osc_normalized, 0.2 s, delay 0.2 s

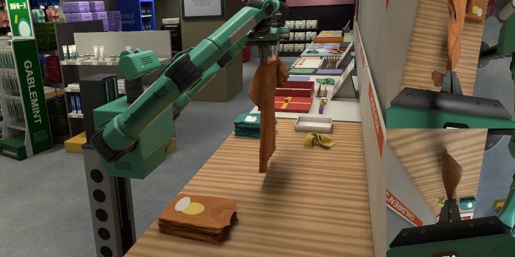R 568 100 520, 0 38 -92, -100 -1 0, 4. L 566 362 505, 0 -39 -92, -100 -1 1, 3. Base. Camera 847 -1387 727, -35 89 -30, 94 35 -5

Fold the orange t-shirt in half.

[0.000, 0.000, 0.000, 0.000, 0.000, 0.000, 0.88, 0.000, 0.000, 0.000, 0.000, 0.000, 0.000, 0.91, 0.000, 0.000, 0.000]
